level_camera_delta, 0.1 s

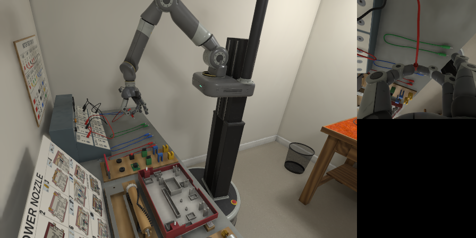R -258 486 1067, 4 99 -10, 62 5 78, 4, tips 0 -16 158, 30 94 177, 0 11 161, -30 94 177. Base. Camera 609, 3 43 90, 100 -6 0

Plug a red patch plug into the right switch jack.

R490486501506500517496t500514491i500501500m500479486r500501500 B500500500
